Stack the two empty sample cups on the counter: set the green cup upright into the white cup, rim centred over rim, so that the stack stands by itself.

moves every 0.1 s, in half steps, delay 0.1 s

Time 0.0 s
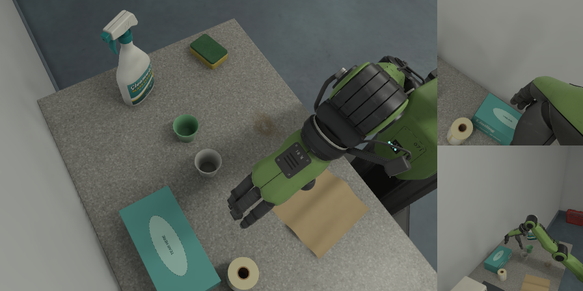C563 R532642298500600500414500449096t515488623i521606624m504606625r487607622e582645353

hold
R500498500
R500492500e500492500
R500482500e500482500
R500472500e500472500
R500464500e500464500
R500456500e500458500
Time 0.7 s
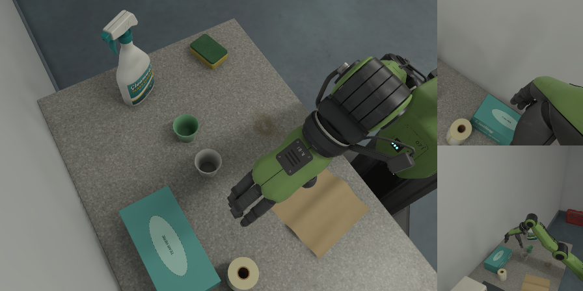C563 R532639298500600500414500449096t515488623i521606624m504606625r487607622e582642353

R500450500e504450502
R500444497e508442503
R500440497e511440506
R501442499e507444505
R499448499e501452501
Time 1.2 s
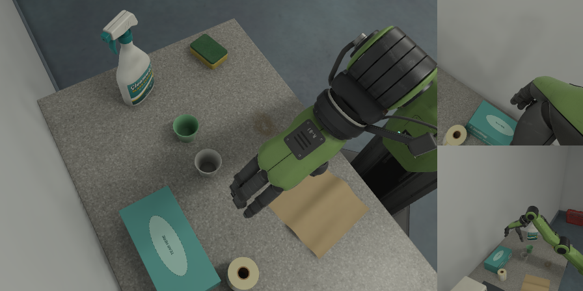C563 R532626298499600500414499449096t515488623i521606624m504606625r487607622e583629354

R497450497e500452500
R497450497e500452500
R499450499e500452500
R500450500e500452500
R499450499e500452500
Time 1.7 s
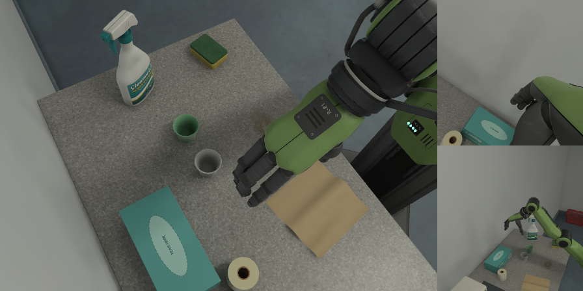C563 R532613298499600499414499449096t515488623i521606624m504606625r487607622e583616354

R499450499e501452501
R499448499e501452501
R499448499e501452501
R499448499e501452501
R499450499e500452500
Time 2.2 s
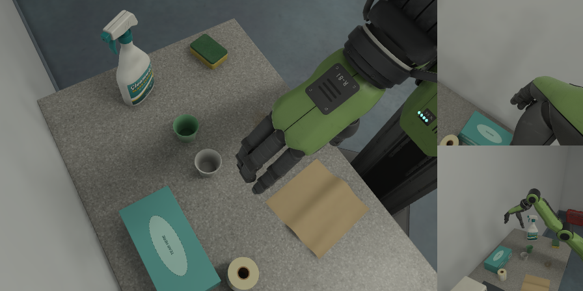C563 R532600299499600500414499449096t515488623i521606624m504606625r487607622e583604354

R500450497e500452500
R500448497e501452501
R500450497e500452500
R499450499e501452501
R499452499e500452500
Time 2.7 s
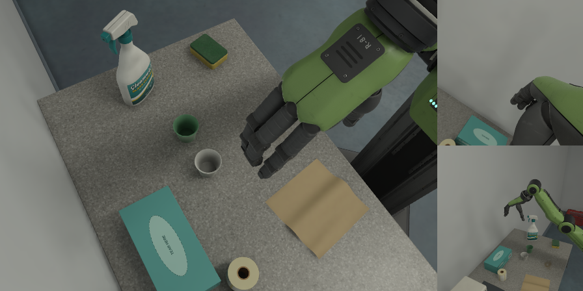C563 R532588298499600500414499449096t515488623i521606624m504606625r487607622e583592354

R499448499e501452501
R499448499e501452501
R499450499e500452500
R499452499e500454500
R499456499e496456498
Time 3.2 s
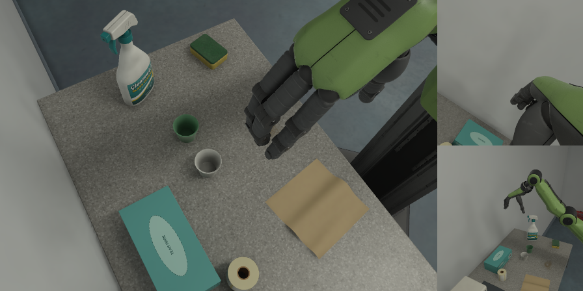C563 R532576298499600500414499449096t515488623i521606624m504606625r487607622e583579354

R499462499e492464494
R499472499e493474495
R500482500e499482499
R501490501e500492500
hold
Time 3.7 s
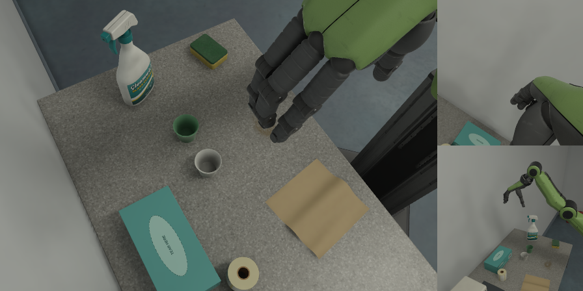C563 R532567298500600500414500449096t515488623i521606624m504606625r487607622e582571353

hold
R500500500
hold
Rt500501501i500499501m500498500r500498500
R489510502500500497500t500505501i500495501m500495500r500495500
R474526505t500504501i500494501
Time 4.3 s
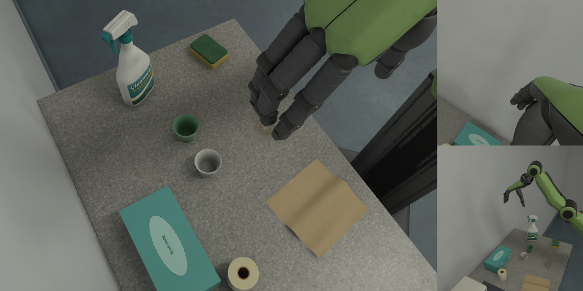C563 R532567298500600500414500449096t515489623i521604625m504605625r487605622e582571353

R453548511499498493500t500506501i500494501m500495500r500495500
R434568517499498490500t500503501i500499500m500499500r500496500
R425582522498500491500t500511502i500496501m500498500
R427584524497500494500t500501500i500501500m500499500
R434584525497502497500t500508501i500495501m500497500
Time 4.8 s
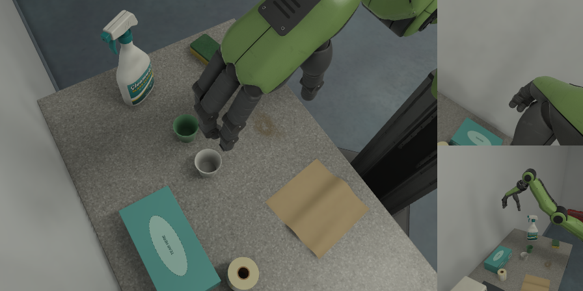C563 R518582302506600499415504448085t515498625i521597626m504600625r488599622e569585351

R438584527496504498500t500514501i500491501m500495500
R442586531496504501500t500497499i500501499m500499500
R443590536494506503500i500504499
R447592540496508504500m500501500
R454592545496510504500
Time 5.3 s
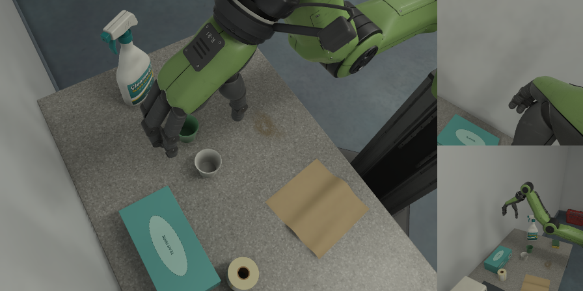C563 R502604310506600494413502451084t515498625i521597626m504598625r488598622e556610353

R462590548497510503500
R471590551498512504500
R475592556500512503500
R479594560500514503500
R485590560500516500500
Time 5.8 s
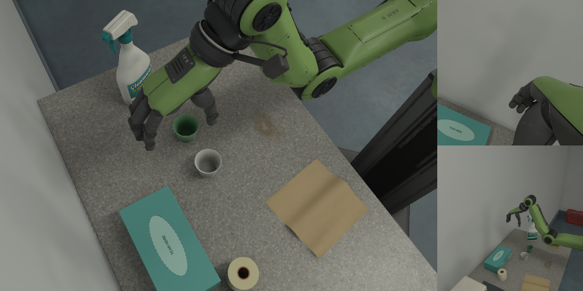C563 R494628322501600491408498460086t515496624i521598626m504598625r488598622e551637360

R489590562501516499500
R492590562504516499500
R491590565504516499500
R493590566504518499500
R496590566504518499500
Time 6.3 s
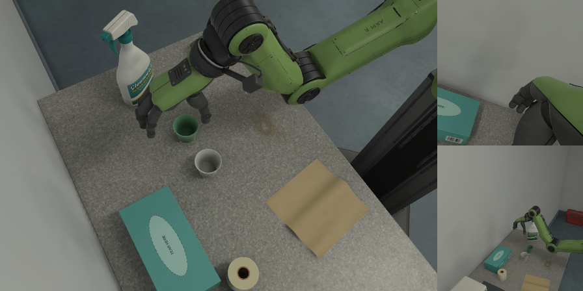C563 R491651338500600493403498474086t515496624i521598626m504598625r488598622e552659371

R497590565506518500500
R497590565506518500500
R499590564506518500500
R499590564506518497500
R498576554504514499500
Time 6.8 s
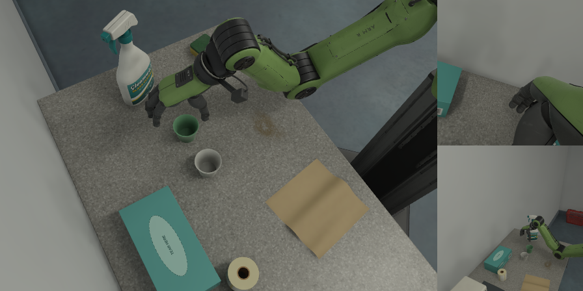C563 R491674354499600497401499490086t515496624i521598626m504598625r488598622e557677386

R500558541504512499500
R500534524
hold
R499502501
hold
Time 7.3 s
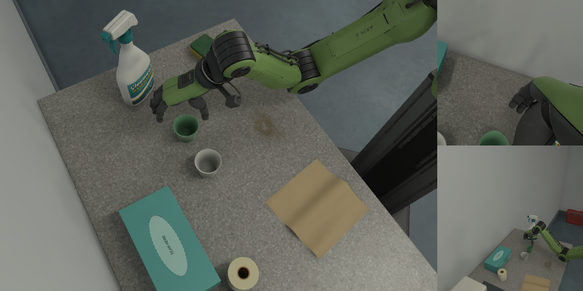C563 R490684362500600500400500497086t515496624i521598626m504598625r488598622e561684394

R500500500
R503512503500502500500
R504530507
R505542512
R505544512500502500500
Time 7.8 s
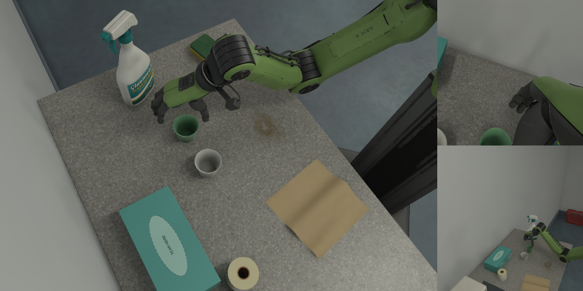C563 R491688363500600500400500498086t515496624i521598626m504598625r488598622e563685395

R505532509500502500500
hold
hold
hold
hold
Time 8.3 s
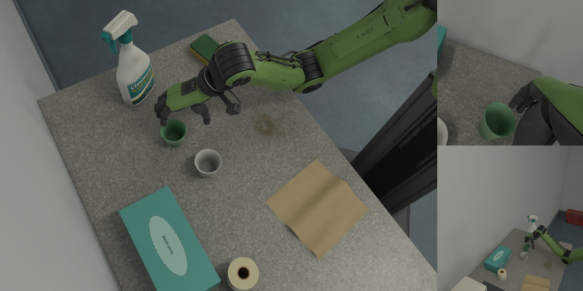C563 R491694364500600500400500499086t515496624i521598626m504598625r488598622e566688398

hold
hold
R489500494500498500500
R474500486500496500500
R456500478500494500500
R446500474500494500500
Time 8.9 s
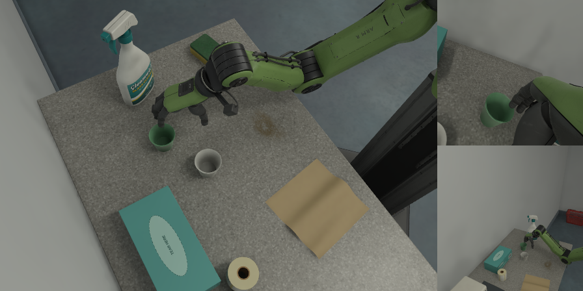C563 R489694363500600500400500497086t515496624i521598626m504598625r488598622e565687397

R451500477500494500500
R465498483
R482498492500496503500
hold
R500500500
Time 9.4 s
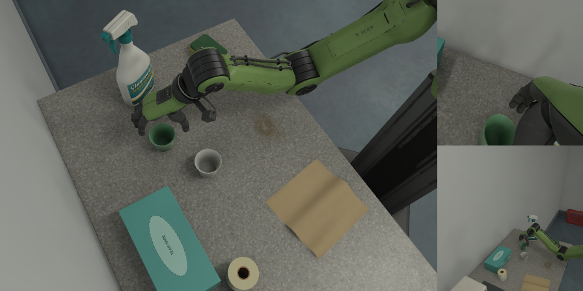C563 R479694358500600500400500493086t515496624i521598626m504598625r488598622e559681391

hold
R499502499t500505500i500496500m500496500r500496500
R496506498m500495500r500495500
R493512495t500505500i500496500m500495500r500495500
R493524495t500503500i500499500m500499500r500497500
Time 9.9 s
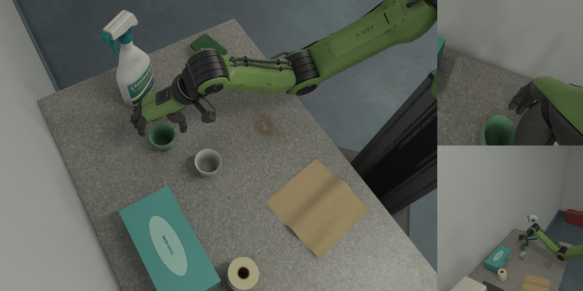C563 R478694358500600500400500492078t515500624i521594626m504594625r488594622e560681392

R494534497t500512501i500494501m500497500r500498500
R499534499500500500500t500503500i500499500m500499500
R500524500t500509500i500495500m500496500
Rt500494499i500501499m499500500
Rm500501500
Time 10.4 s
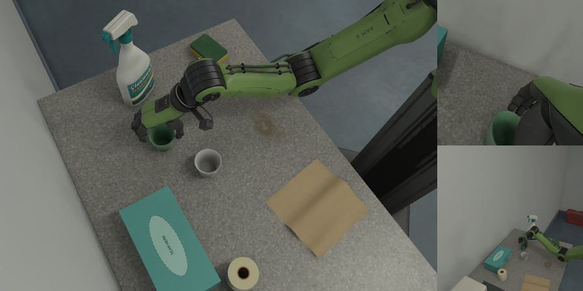C563 R478701358500600500400500492065t515509625i521589626m504590625r488592622e561683392

R500500500m500501500
R500500500
Rt500506500i500495500m500496500r500496500
Rt500512500i500488500m500488500r500488500
Rt500503500i500499500m500499500r500493500
Rt500504500i500498500m500499500r500494500
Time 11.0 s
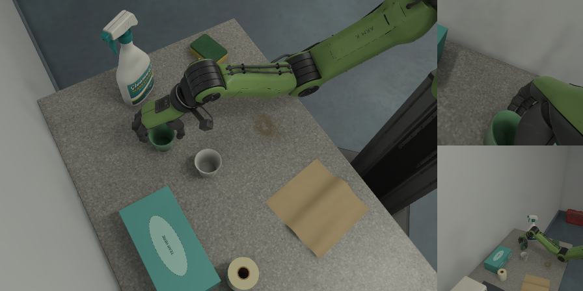C563 R477702358500600500400500492063t515508624i521586625m504587625r488588622e561683392

Rt500503500i500499500m500500499r500496500
Rm500498500
Ri500497500m500497500
Rt500499500i500500501m500495500
Ri500501500m500495500
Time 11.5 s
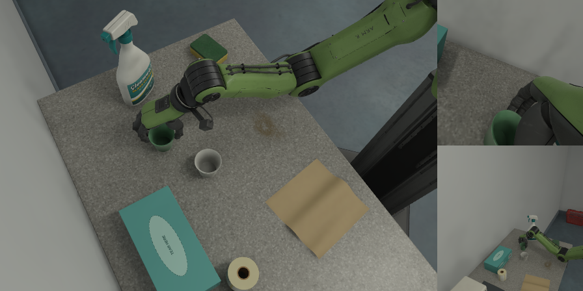C563 R477701358500600500400500492058t515511624i521584625m504585625r488580622e561683392

Rt500504500i500498500m500501500r500499500
R500496500m500502500
R500482500
R501462499m500499500
R506436495
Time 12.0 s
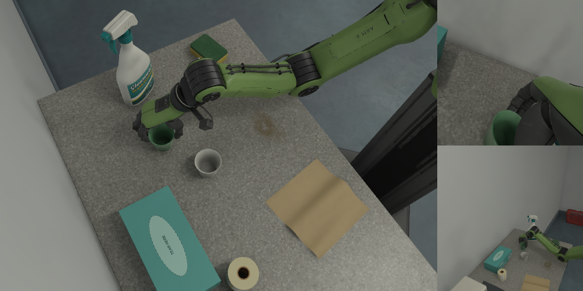C563 R477700358500600500400500492057t515512624i521583626m504585625r488579622e561683392

R516422491501496499500
R536428478501490499500
R560450464500484500500
R577474454500480500500
R583492451500476500500
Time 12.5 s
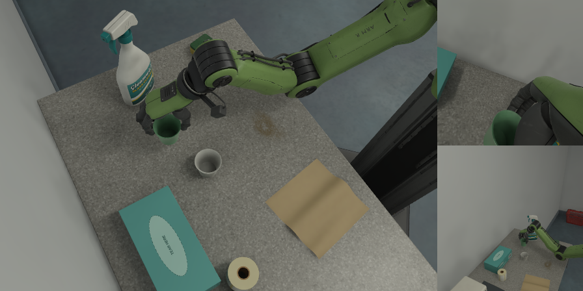C563 R484684354500600500401500486057t515512624i521583626m504584625r488579622e559680388

R583500448501472499500
R579504450500472497500
R560512462500478497500
R539522475499486499500
R519516488
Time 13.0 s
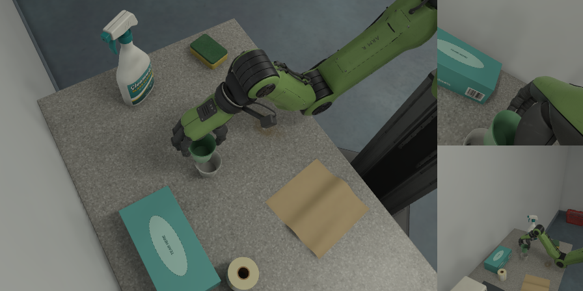C563 R503684342500600500406500465057t515512624i521583626m504584625r488579622e568687381

hold
hold
R500500497
hold
hold
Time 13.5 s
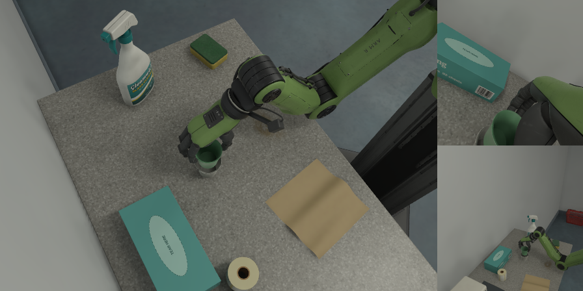C563 R506686341500600500407500463057t515512624i521583626m504584625r488579622e571689380

R500508500500498500500
R501516499
R503530500
R503536500
R501536501
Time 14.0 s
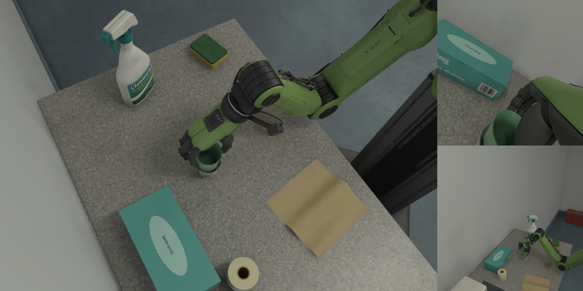C563 R506691340500600500408500462057t515512624i521583626m504584625r488579622e572690381

R500530500
R500524500
R500516500
R500508500
hold
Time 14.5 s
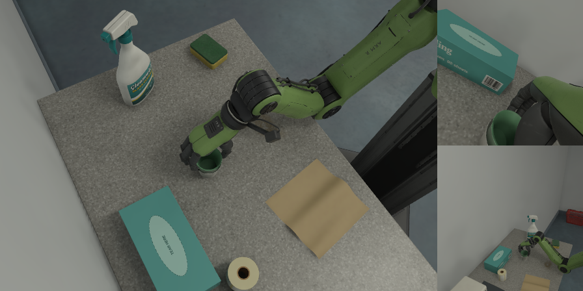C563 R506697341500600500408500462057t515512624i521583626m504584625r488579622e576693383

hold
Rt500502500
Rt500501500i500499500
Rt500499500i500501500m500501500r500501500
Rt500498500i500503500m500503500r500503500
Rt500496500i500504500m500504500r500504500
Rt500495500i500505500m500505500r500505500
Rt500492500i500506500m500506500r500512500
Rm500504500
